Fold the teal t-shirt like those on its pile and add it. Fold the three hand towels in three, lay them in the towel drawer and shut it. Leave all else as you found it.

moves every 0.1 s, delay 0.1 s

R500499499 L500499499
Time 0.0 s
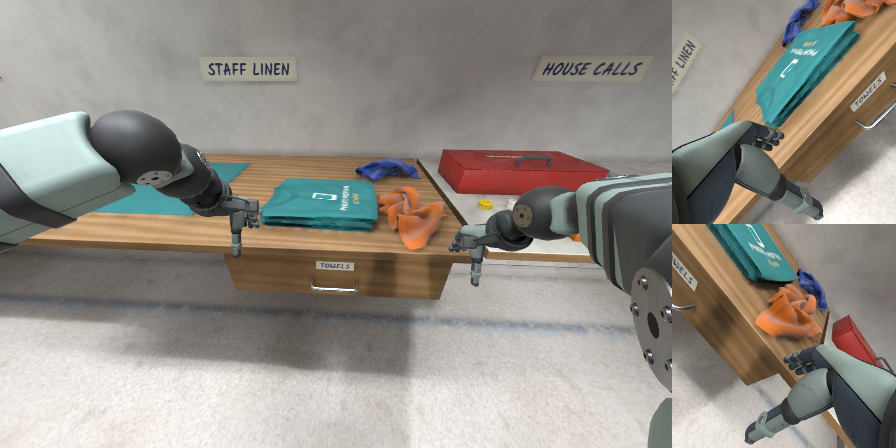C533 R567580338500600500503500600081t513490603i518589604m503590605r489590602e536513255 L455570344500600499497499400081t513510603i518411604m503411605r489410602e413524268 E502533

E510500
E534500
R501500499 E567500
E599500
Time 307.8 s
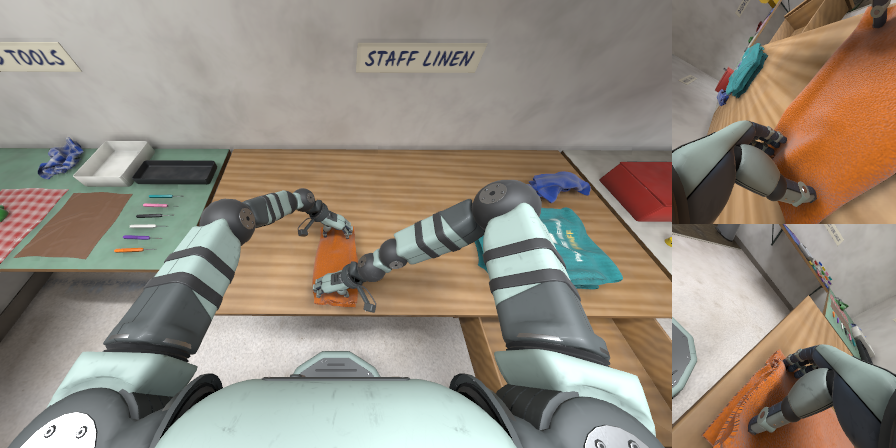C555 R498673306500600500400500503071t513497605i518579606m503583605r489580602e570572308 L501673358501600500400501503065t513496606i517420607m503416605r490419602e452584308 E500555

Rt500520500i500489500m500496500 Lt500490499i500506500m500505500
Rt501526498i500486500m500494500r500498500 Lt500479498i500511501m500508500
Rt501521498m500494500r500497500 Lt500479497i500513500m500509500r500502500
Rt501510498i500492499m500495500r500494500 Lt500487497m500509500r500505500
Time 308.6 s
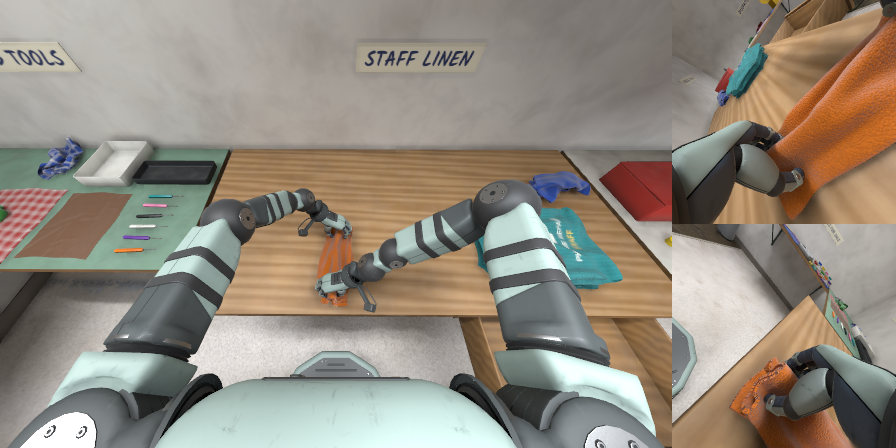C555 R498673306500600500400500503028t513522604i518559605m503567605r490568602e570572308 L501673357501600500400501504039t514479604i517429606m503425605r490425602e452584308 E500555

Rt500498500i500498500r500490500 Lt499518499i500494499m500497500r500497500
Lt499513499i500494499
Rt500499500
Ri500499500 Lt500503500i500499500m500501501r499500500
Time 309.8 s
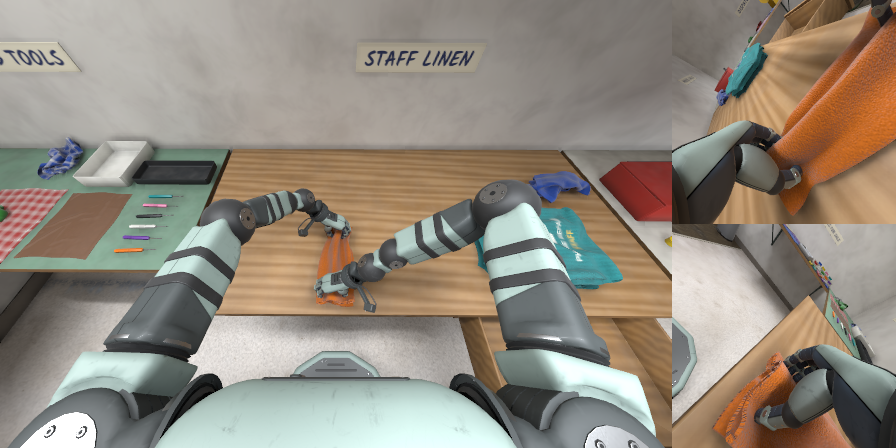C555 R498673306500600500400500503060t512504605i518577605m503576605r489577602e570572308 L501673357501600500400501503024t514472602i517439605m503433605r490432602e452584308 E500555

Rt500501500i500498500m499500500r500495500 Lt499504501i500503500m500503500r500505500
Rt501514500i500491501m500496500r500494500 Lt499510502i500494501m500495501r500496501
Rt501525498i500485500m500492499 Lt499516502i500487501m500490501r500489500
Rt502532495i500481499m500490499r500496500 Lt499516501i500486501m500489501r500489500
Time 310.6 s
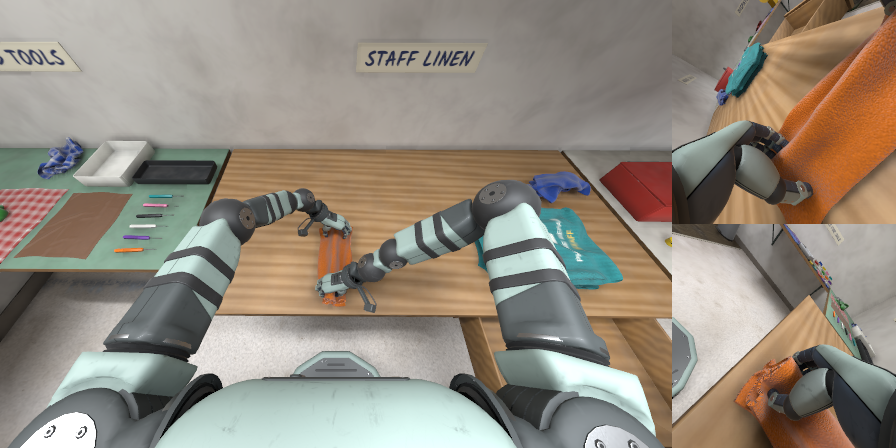C555 R499673306500600500400500503022t513528602i518561605m503564604r490566602e570572308 L501673357500600500400500503057t513496604i517428605m503425605r490425602e452584308 E500555

Rt500497501i500498500m500498500r500495500 Lt500496500i500502500m500504500r500504501
Rt500490502i500504501m500504501r500503500 Lt500490500i500505500m500503500r500507501
Rt500485502i500509501m500508501r500509500 Lt501479499i500511500m500506500
Rt500484501i500509500m500508500r500510500 Lt502471495i500517498m500509499r500506500
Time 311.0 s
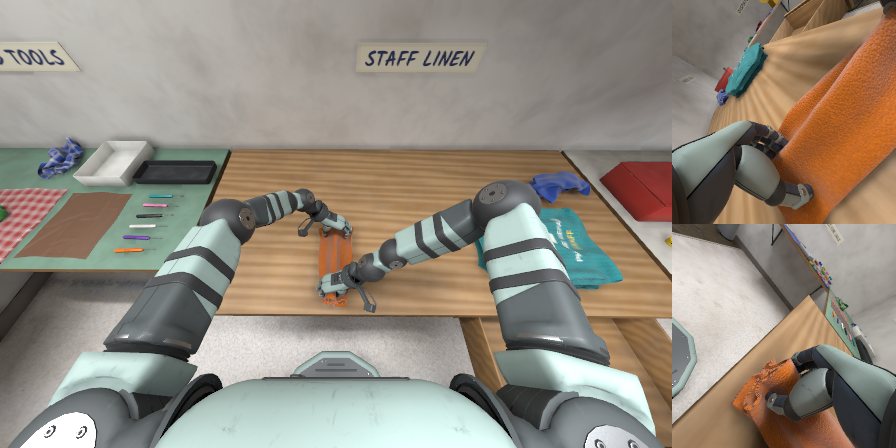C555 R498673306500600500400500503025t513524603i518561605m503562605r489561602e570572308 L501673357501600500400501503055t513494604i517428605m503425605r490427602e452584308 E500555

Rt500486500i500508499m500507500 Lt501478496m500509499r500506500
Rt500488500i500506499m500505500r500503500 Lt500491498i500510499m500508500r500508500
Rt500491500i500502500 Lt499501501i500506500r500509500
Rt500497500i500498500r500499500 Lt499503502i500504501m500504501r500508500
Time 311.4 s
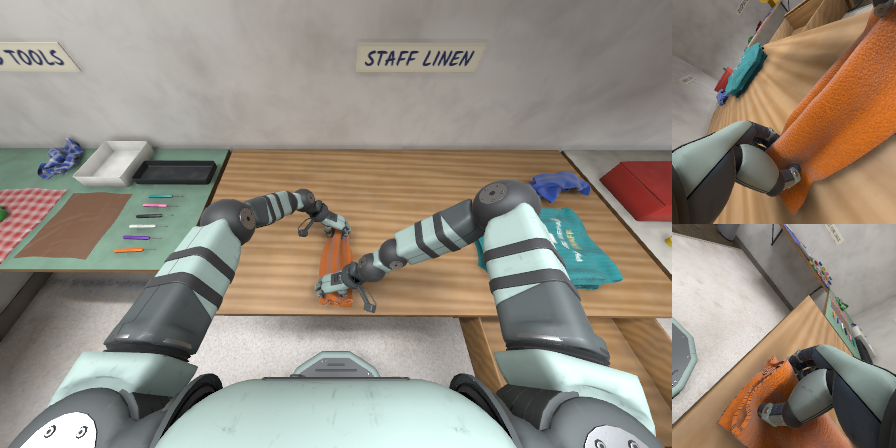C555 R498673305500600500400500503050t512509604i518571605m503571605r489571602e570572308 L501674357501600500400501503022t514472602i517439604m503435604r490435602e452584308 E500555

Rt500502500i500499500r500497500 Lt499504501i500502500m500502500r500503500
Rt501512500i500494500m500497500r500495500 Lt499508501i500497500m500498500r500497500
Rt502523497i500489499m500494499 Lt499512501i500492500m500495501r500492500
Rt502530494i500485498m500492499 Lt499512501i500492501m500495501r500492500
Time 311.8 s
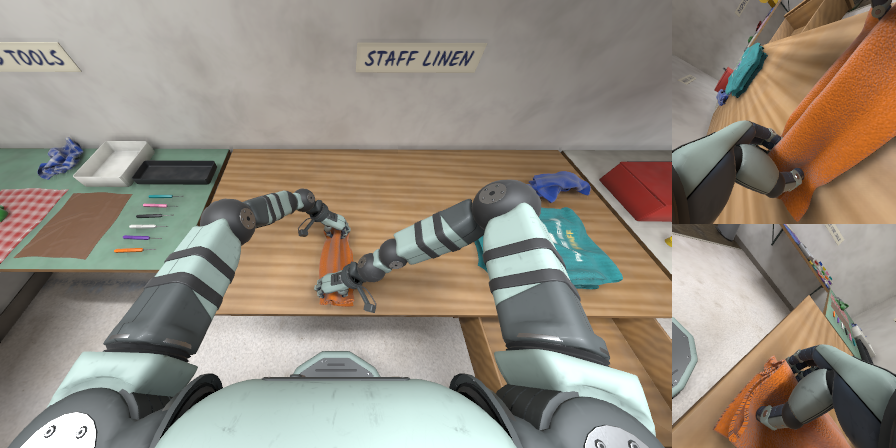C555 R498673305500600500400500503050t512508604i518570605m503572605r489568602e570572308 L501673357500600500400500503026t513478603i517440605m503437604r490440603e452584308 E500555

Ri500488498m500492499r500496500 Lt500510501i500492501m500496501r500493499
Rt501509498i500493499m500493500r500493500 Lt500508501i500493501m500497501r500494499
Rt501500501i500495500r500492500 Lt500506500i500493500
Rt500498501i500497500m500497500 Lt500501500i500497500r499498500
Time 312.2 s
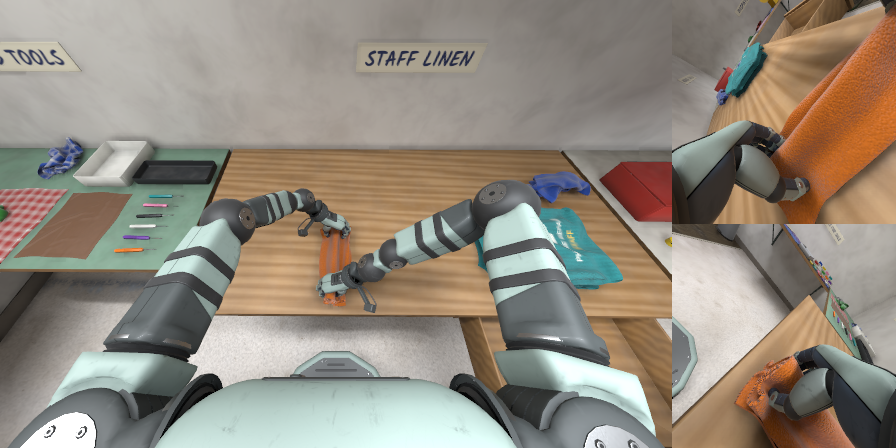C555 R499673306500600500400500503020t513529602i518560604m503563604r489563602e570572308 L501673357500600500400500503043t513489605i517435605m503432605r490432602e452584308 E500555

Rt500497501i500498500m500499500r500497500 Lt500498500i500501500r500504501
Rt500493502i500502501m500502501r500502500 Lt500490499i500506499m500503499r500508501
Rt500488502i500505501m500504501r500506500 Lt501481497i500511498m500505499
Rt500488501i500505500m500504500 Lt502475495i500514498m500507499r500505500
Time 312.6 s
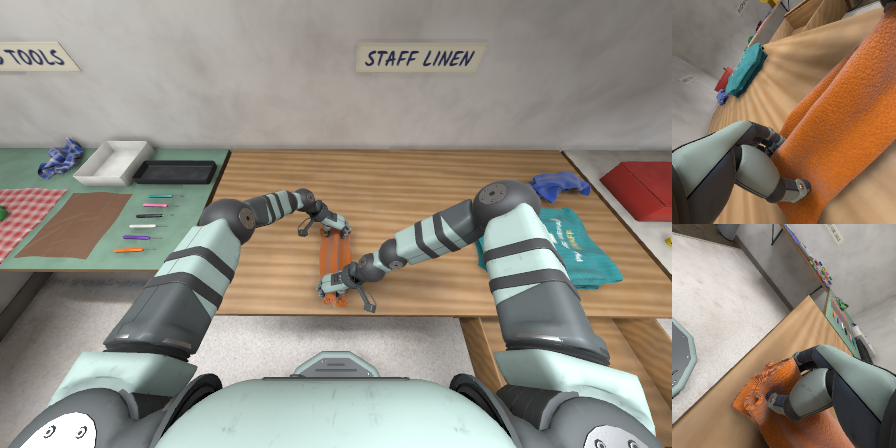C555 R499673306500600500400500503023t513525603i518560605m503561605r489560603e570572308 L501673357500600500400500503043t513489605i517435605m503432605r490434602e452584308 E500555

Rt500488501i500505500m500503500 Lt501483496m500506499r500505500
Rt500490500i500502500m500502500 Lt500494499i500507499m500504500r500506500
Rt500492500 Lt500500501i500505500m500503501r500506500
Lt499502501i500503500r500505500
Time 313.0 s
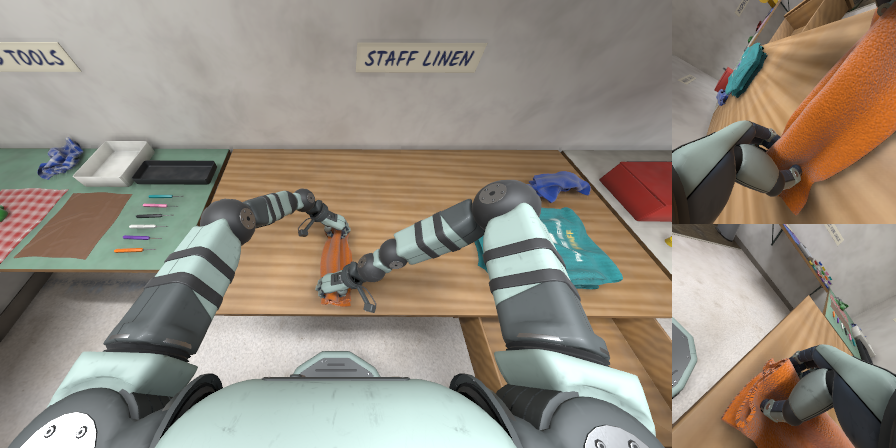C555 R498673305500600500400500503039t512514604i518565605m503565605r489565603e570572308 L501673357500600500400500503020t514473602i518442604m503438604r490440603e452584308 E500555

Lt499503501r500505499
Rt501497501 Lm500502500r500505499
Lt499501500i500502500m500501500
Rt501497501 Lt499501500
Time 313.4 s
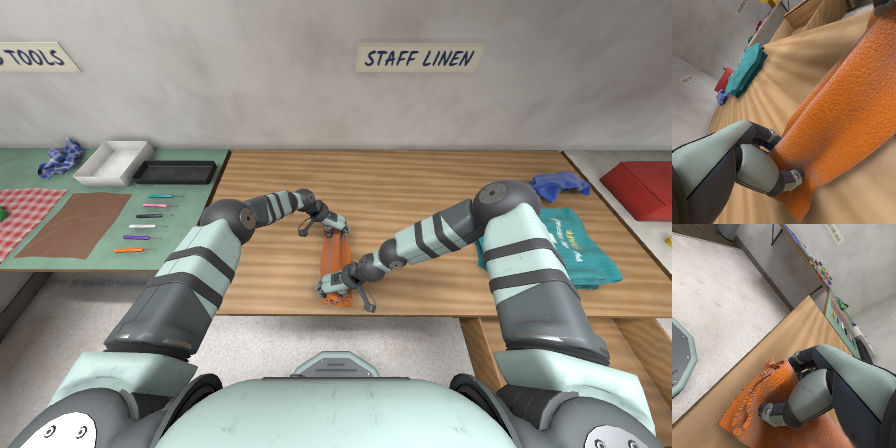C555 R498673305500600500400500503042t512511604i518565605m503565605r489565603e570572308 L501673357500600500400500503023t513477604i518443605m503440605r490445602e452584308 E500555

Rt501504500i500497500m500499500r500497500 Li500501500r500502500
Rt501514498i500493499m500496499r500495500 Lt500501500r500501500
Rt502525495i500487498m500493499 Lt500503500i500498500m500499500r500496500
Rt503530491i499484496m500491498r500495500 Lt500504500i500495500m500498500r500493500
Rt502521494m500492499r500494500 Lm500497501r500492500
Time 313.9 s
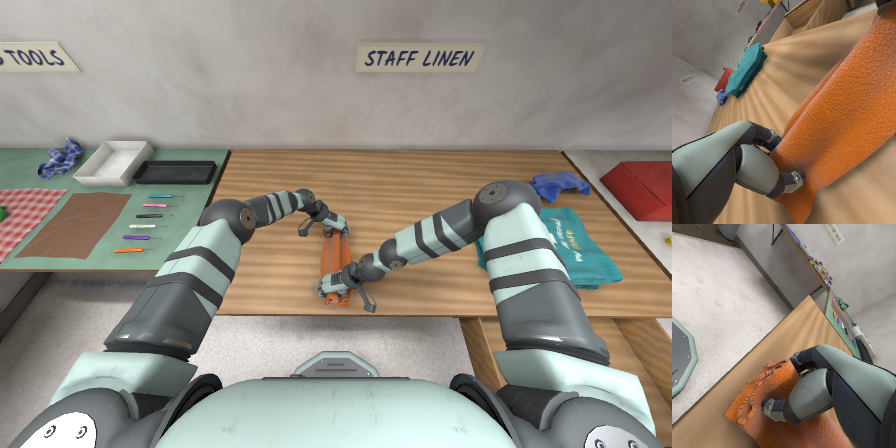C555 R499673305500600500400500503027t513521603i518559605m503562604r489561603e570572308 L501673357500600500400500503026t513480604i518443605m503440604r490445602e452584308 E500555

Rt501509498i500492499r500493500 Lt499503501i500495501r500493500
Rt501503500i500495500m500497501 Lt499501501i500497501r500499500
Rt501502500r500495499 Lt500498501i500500501m500503501r500502500
Rt500501500i500496499r500495499 Lt500492499i500503500m500502500r500506500
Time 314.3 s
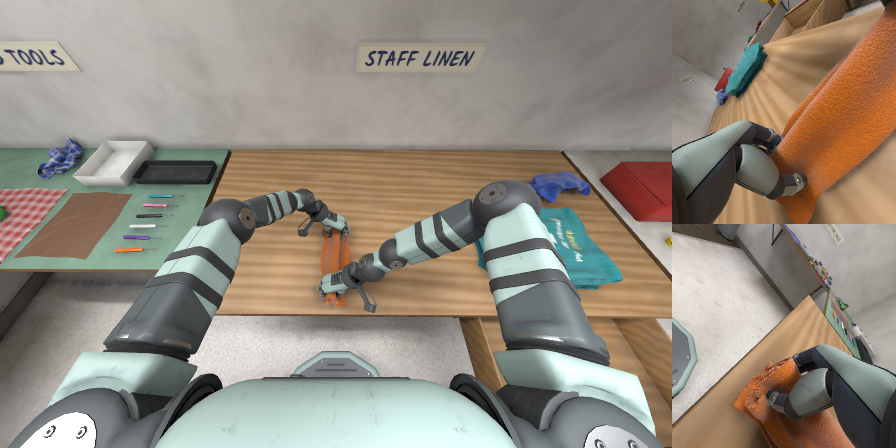C555 R499673306500600500400500503017t513527603i517556605m503557605r489556603e570572308 L501673357500600500400500503031t513482605i518441605m503438605r490439602e452584308 E500555

Rt500500501i500497500r500495499 Lt501483496i500508498m500505499r500506500
Lt501479494i500511497m500507498r500505500
Rt501506499i500494499m500497499 Lt502475490i499515495m500509497r500504500
Rt501507498i500493498m500496499r501496499 Lt502478491i499515496m500508498
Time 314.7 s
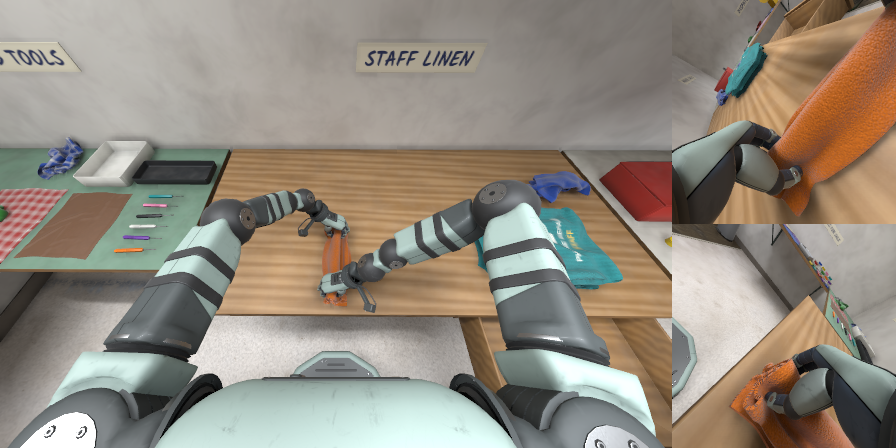C555 R498673306500600500400500503019t513525604i517556606m503556605r489553603e570572308 L501673357500600500400500503017t513472603i518444605m503442604r490444602e452584308 E500555

Rt501516495i500489497m501494498 Lt502479491i500515495m500507498r500503500
Rt503524490i500484494m501492497 Lt502479490i500515495m501507498r500504500
Rt503526489i500483494m501492497 Lt502478490i500516495m501508498
Rm500492497 Lt502478490r500504499
Rr500496500
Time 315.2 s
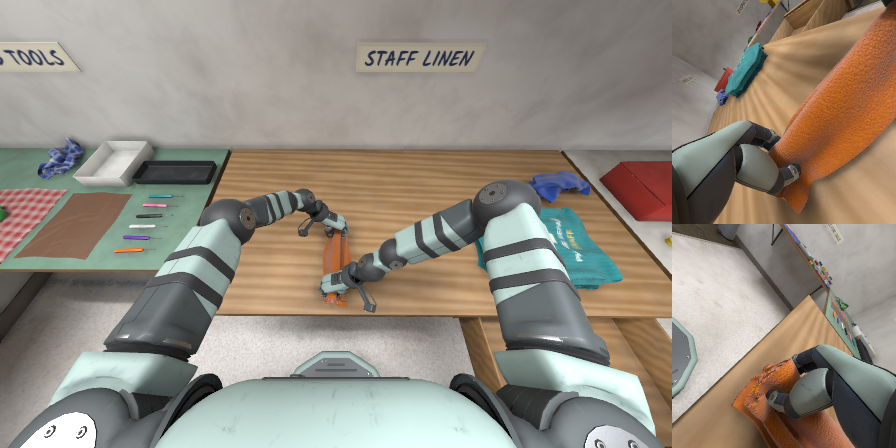C555 R499673306500600500400500503013t513527603i518553605m504553605r490552603e570572308 L501673357500600500400500503013t514471603i518445605m504445604r489446603e452584308 E500555

Rt503525489i498483494m500492497 Lt502477490i499517495m500508498r500504499
Rm500491497r500495499 Li499517494
Rt503526489 Lt502476489
Rr500495499 Lt502475489i499517494m500508497r500504500
Ri501482493
Rt504527488m501491496r501493497
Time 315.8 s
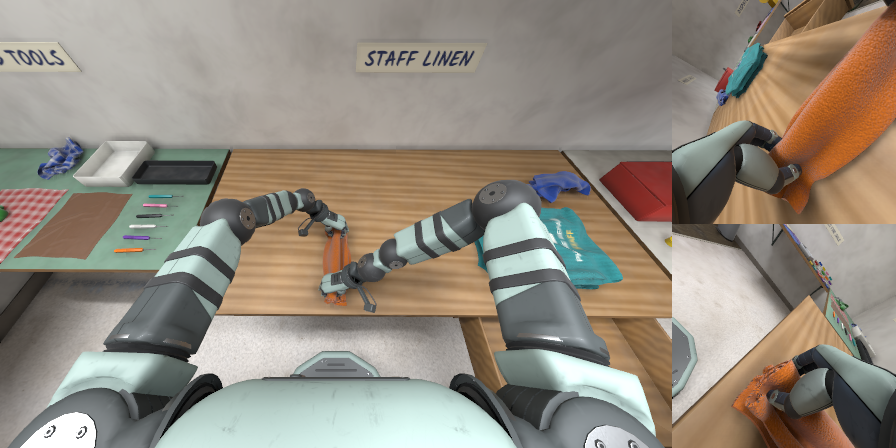C555 R498673306500600500400500503013t512528603i517553605m503552605r489551604e570572308 L501673357500600500400500504013t514471603i518446605m504445605r489447603e452584308 E500555

R500498499r501492497 L498500498i499518493m500509497r501507497
R500494499r501493497 L498495498
R500491499r501494498 L498492498
R500488498 L499489499t502474488r500504498
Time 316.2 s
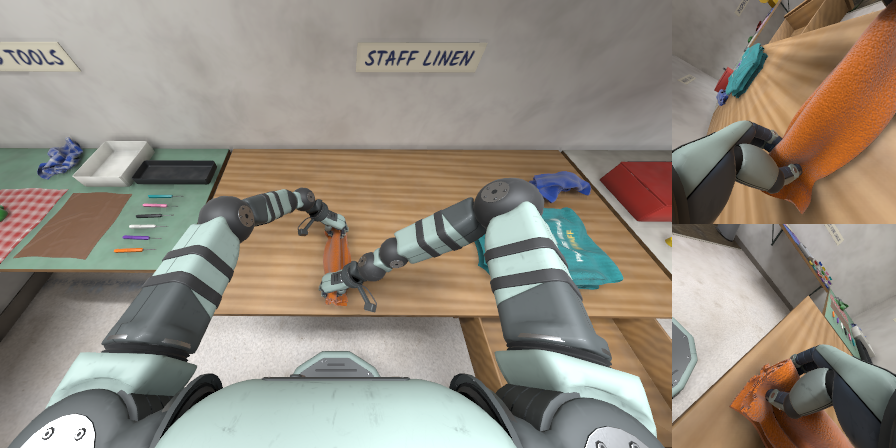C555 R499671305500600500400500503012t513527604i519553605m504552605r489549603e570571307 L501672357500600500400500503012t514471603i519446605m503447605r490450602e452582308 E500555

R499488498 L499488499
R499488499 L499487499
R500488499498500500500 L500487498502500500500
R500488500495500500500 L500487499504500500500
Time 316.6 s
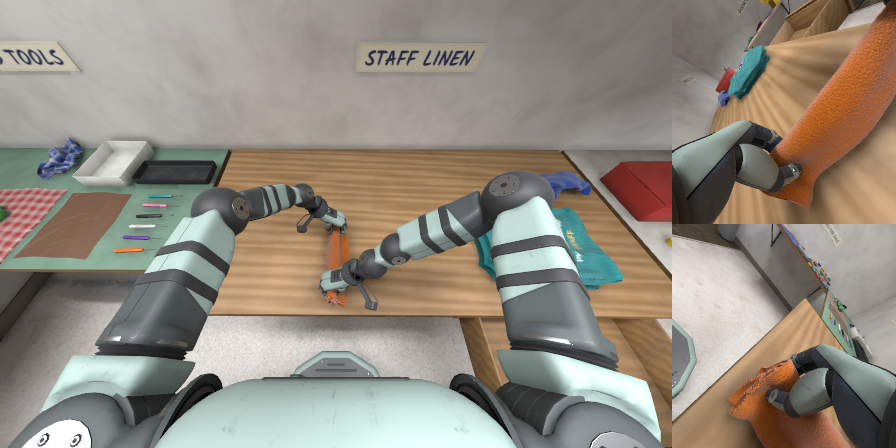C555 R499667305500600499400500503012t514527604i519553605m504552605r490549603e571567307 L500667357500600500400500503012t514471604i519446605m503447605r489450602e451578309 E500555

R500488500493500500500 L500487499504500500500m500508497e495486501
R500488500492500501500m500491497 L500488498504500499500
R499488500492500501500 L500488498505500499500
R500489499492500500500 L499488498505500500500
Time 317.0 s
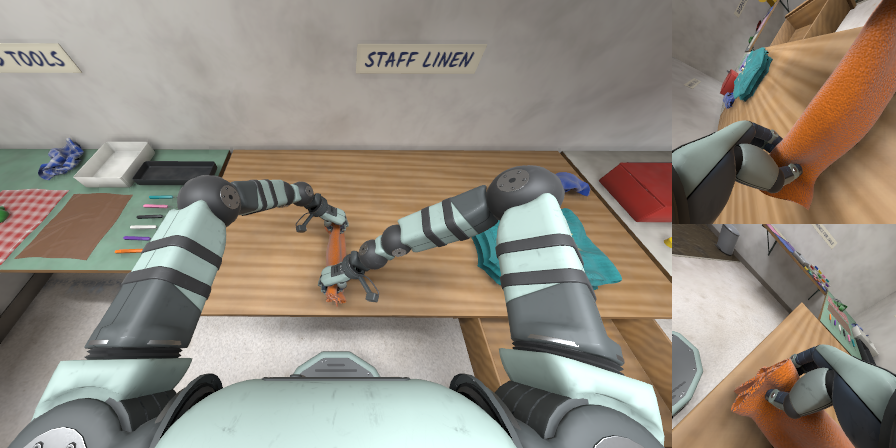C555 R499663305500599489400500503012t514527604i519552605m504552605r490549603e572564307 L500664357500600506400500504012t514471604i519446605m503447605r489450602e449571309 E500555

R500488499492500500500m500491496 L500487499505500500500
R500488499492500500500i497482493 L500487498505500500500
R500488500492500500500 L499487498505499500500
R500489500492500501500 L499488499505499500500
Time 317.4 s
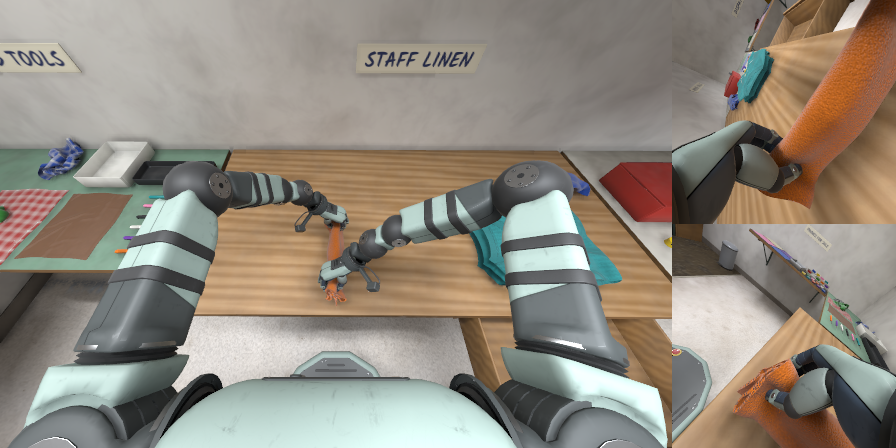C555 R499657305500597477400500503012t513527604i517553605m503551605r490549603e572561306 L500658357500599514400500504012t514471604i519446605m503447605r489450602e448564309 E500555

R500492499494501501500 L499492499
L500496499
Rt504528488i502481493 L500498500501500500500
hold
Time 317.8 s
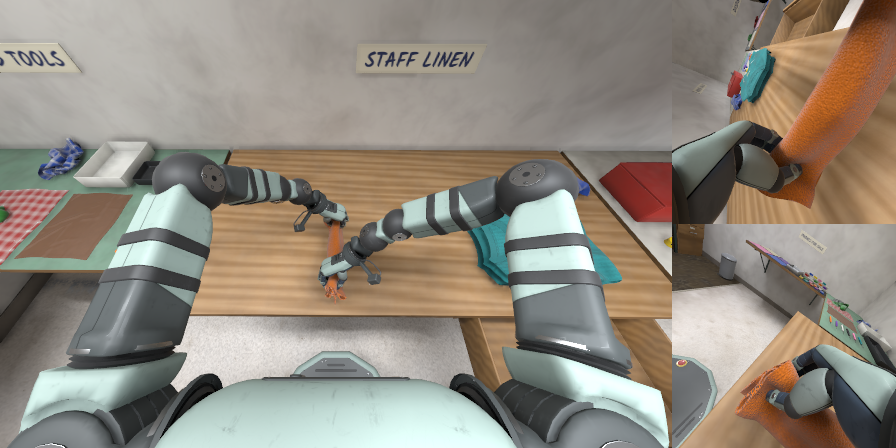C555 R499655305499596471400500503012t512527604i515552605m503551605r490548602e573560306 L500655357500599517400500503012t514471604i519446605m503447605r489450602e448559308 E500555

hold
Rt503529487m501491496
hold
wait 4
B498497500
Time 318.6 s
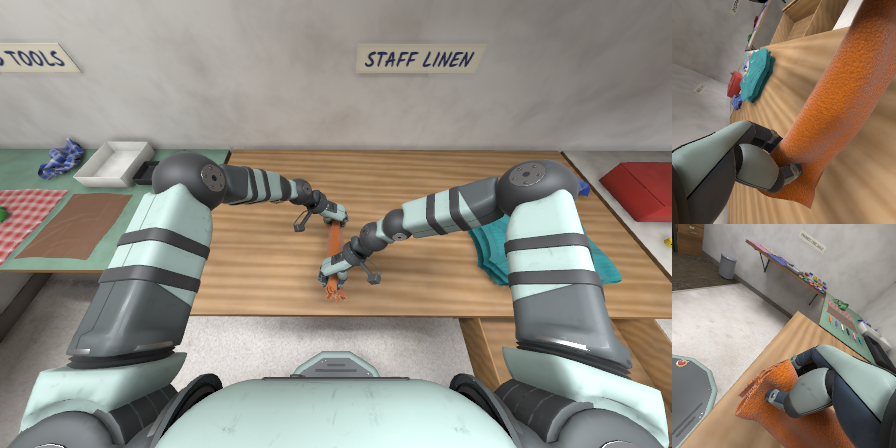C555 R499655305499596471400500503012t513527604i518552606m503551605r490548602e573560306 L500655357500598517400499503012t514471604i519446605m503447605r489450602e448559308 E500555

B496492500
B492485500
B489479500
L503499498500500500500 B485473500
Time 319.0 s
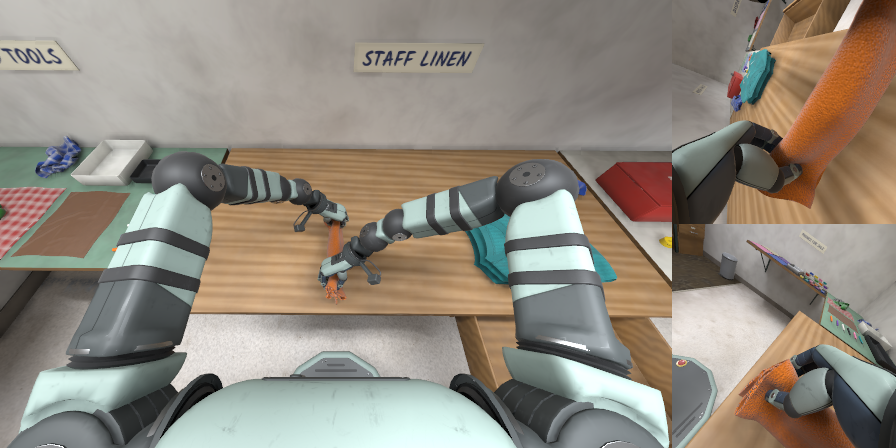C555 R499655305499596470400500503012t513527604i518552606m503551605r490548602e574560305 L501656356500599517400500503012t514471604i519446605m503447605r489450602e449559307 E500555

B482468500
B480463500
B477458500
R501500498 B475454500
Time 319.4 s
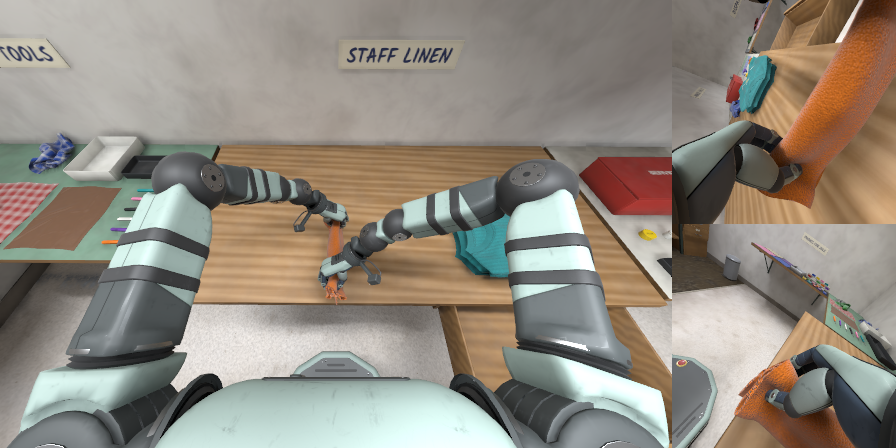C555 R499655305499596471400500503012t513527604i518552606m503551605r490548602e571560307 L501655356500599517400500503012t514471604i519446605m503447605r489450602e446559309 E500555

B473449500
B471445500
B469443499
B467440499
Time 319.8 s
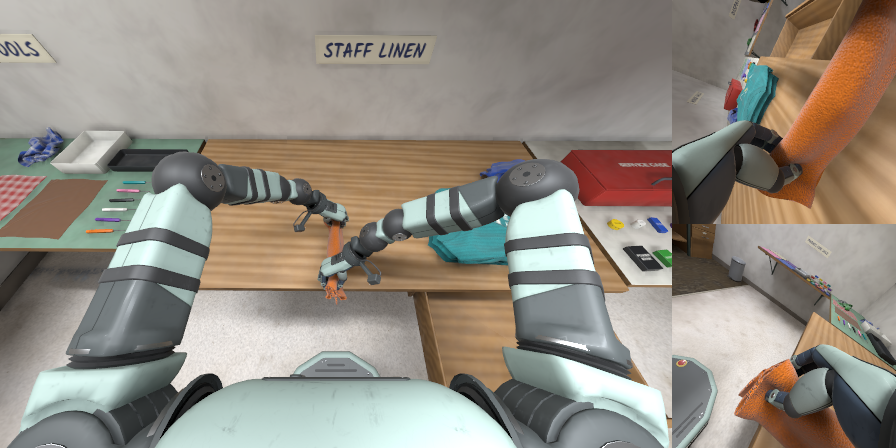C555 R499655305499596471400500503012t513527604i518552606m503551605r490548602e570560307 L500656356500599517400500503012t514471604i519446605m503447605r489450602e445559309 E500555

B466438500
B465436500
B465436500
B465436500
